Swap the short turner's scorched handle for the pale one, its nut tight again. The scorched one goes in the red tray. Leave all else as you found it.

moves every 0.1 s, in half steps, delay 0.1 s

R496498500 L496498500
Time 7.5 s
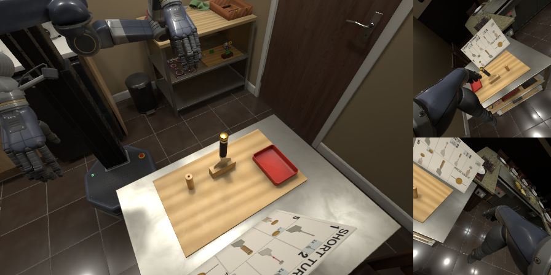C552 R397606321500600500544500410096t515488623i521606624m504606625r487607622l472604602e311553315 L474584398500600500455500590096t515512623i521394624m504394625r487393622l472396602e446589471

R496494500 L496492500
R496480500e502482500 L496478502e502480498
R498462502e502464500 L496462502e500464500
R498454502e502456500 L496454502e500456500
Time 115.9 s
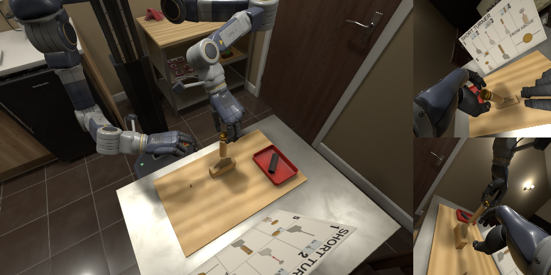C552 R477637345557582505582443507044t515517625i524576626m506576626r490540566l479539560e377638389 L508621349499600499423500564038t515479624i524427625m507427625r490460566l478461560e538566427

L496500502502392498500e443502398
L498500502502392500500e438474410
L496500502502392502500e437444422
L498496502502392500500e434438433
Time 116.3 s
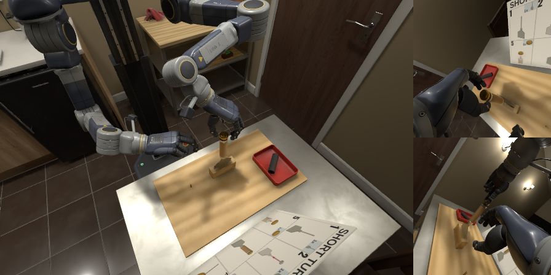C552 R477637345557582505582443507044t515517625i524576626m506576626r490540566l479539560e377639389 L508621349500600499401500488038t515479624i524427625m507427625r490460566l478461560e526560408

L498496502502392500500e433446443
L498496502500396500500e437456453
L498496500500414500500e450474467
L498496502500440500500e465486478
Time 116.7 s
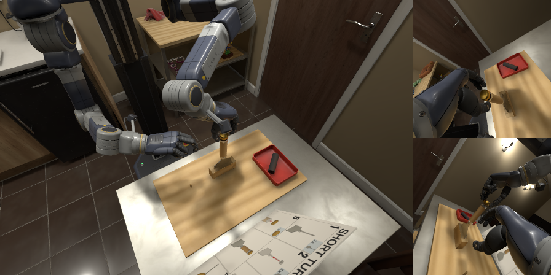C552 R477637345557582505582443507044t515517625i524576626m506576626r490540566l479539560e377639389 L507621349501600500436500423038t515479624i524427625m507427625r490460566l478461560e513550398

L498498502500468502500
hold
L500500504
hold
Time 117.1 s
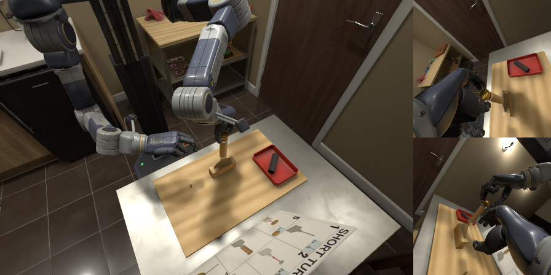C552 R477637345557582505582443507044t515517625i524576626m506576626r490540566l479539560e377639389 L507620349500600500448500415038t515479624i524427625m507427625r490460566l478461560e511550397

hold
hold
hold
hold
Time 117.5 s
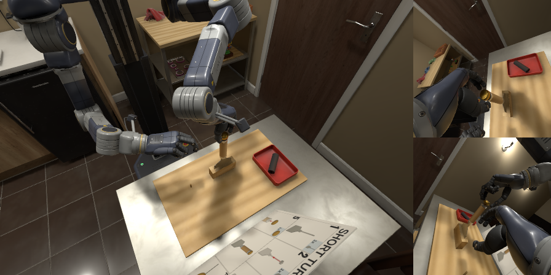C552 R477637345557582505582443507044t515517625i524576626m506576626r490540566l479539560e377639389 L507621349500600500447500415038t515479624i524427625m507427625r490460566l478461560e511550397

L500500504
hold
hold
hold
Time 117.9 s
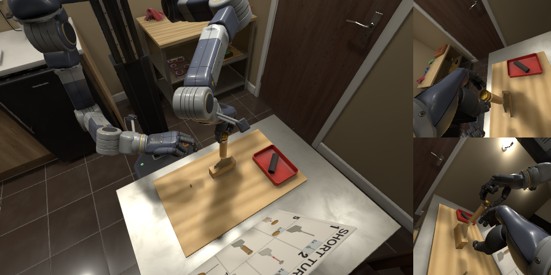C552 R477637345557582505582443507044t515517625i524576626m506576626r490540566l479539560e377639389 L508621349500600500447500415038t515479624i524427625m507427625r490460566l478461560e511550397

Lt500495500i500505500m500505500
hold
Li500505500m500505500
Lt500496500i500505500m500505500
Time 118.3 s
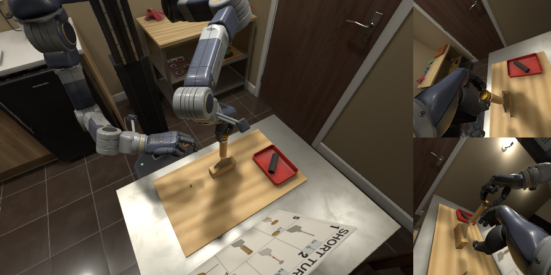C552 R477637345557582505582443507044t515517625i524576626m506576626r490540566l479539560e377639389 L508621349500600500447500415028t515475624i524432625m507432625r490460566l478461560e511550397

Li500505500m500505500
Lt500496500i500505500m500506500
Lt500501500i500505500m500501500
Lt500497500i499501500m499502499
